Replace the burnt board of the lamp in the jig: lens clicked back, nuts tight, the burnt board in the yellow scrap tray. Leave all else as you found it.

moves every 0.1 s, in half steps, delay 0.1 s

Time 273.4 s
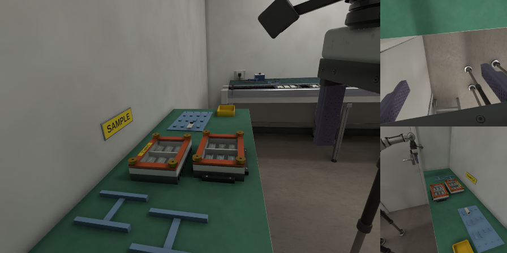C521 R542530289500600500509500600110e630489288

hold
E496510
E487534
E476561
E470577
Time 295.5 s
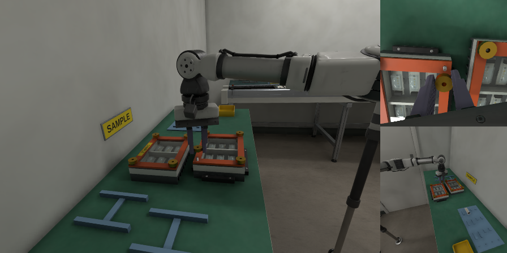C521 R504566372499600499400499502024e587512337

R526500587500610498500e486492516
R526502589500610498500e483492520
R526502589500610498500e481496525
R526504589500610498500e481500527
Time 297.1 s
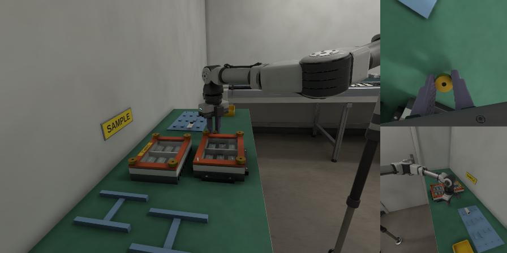C521 R522582432500600500588500548024e574517359

R500514500
R500512500
hold
hold
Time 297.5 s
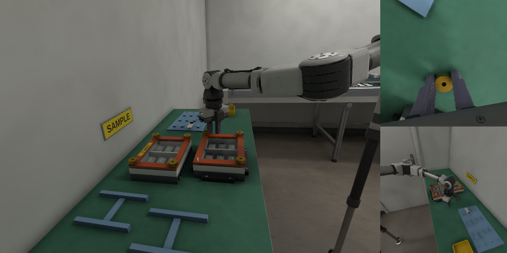C521 R522585432500600500588500548024e574517359

R500508500498500500513
R502500500498504500500
R502470500500520500500
R502434498500538500500
R501402492500558500500e496442486
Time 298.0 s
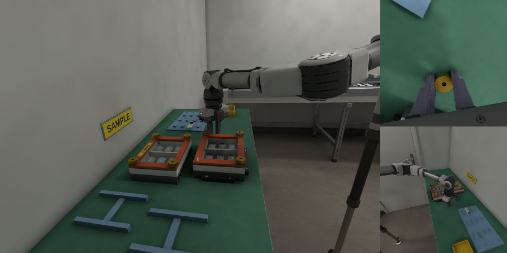C521 R522584432500600500590500543030e574516359

R503396479500572500500e501436478
R508424440500580500500e519454449
R515462403498580498500e540476422
R518488379500576498500e553488410
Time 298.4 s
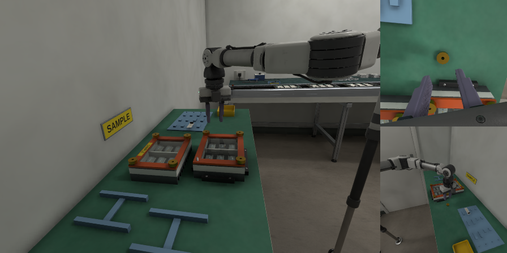C521 R523565427499600500600501496037e575505353

R518498377500574498500e561496411
R518500377500574498500e566500417
R518500377500574498500e567494425
R518502375498574500500e571494428
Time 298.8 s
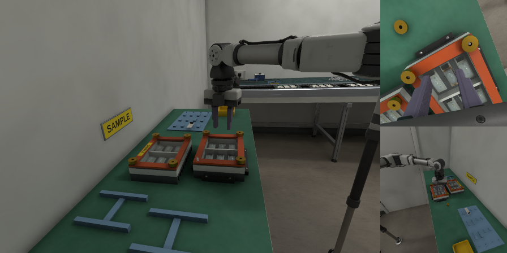C521 R527563402500600500584500445037e588504335

R516500377498572500500e570496436
R516500381500572498500e567492445
R515504389500566498500e562492453
R513518414500552498500
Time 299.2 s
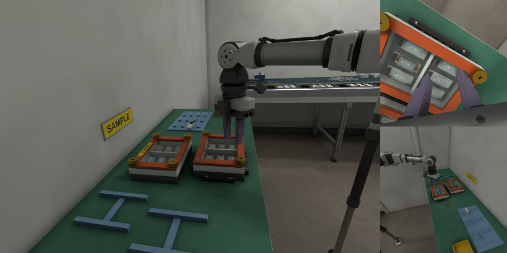C521 R530563376499600500546500411037e602503321

R509530444500534500500
R503526473500516500500
R501512492
hold
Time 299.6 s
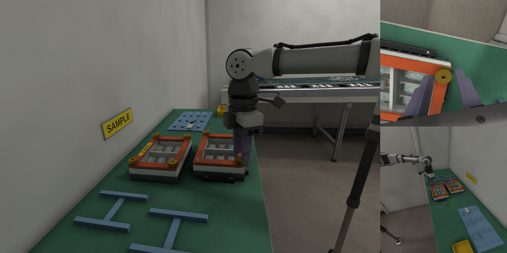C521 R532568363500600500520500402037e610505316

R500500502498500500500
hold
R500502500
R502508500
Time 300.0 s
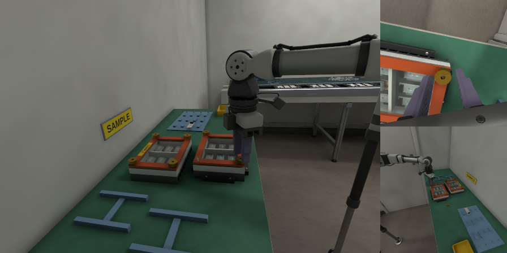C521 R532568363500600499520499402037e610505317

R502516502500502500500
R502518502
R500516502
hold
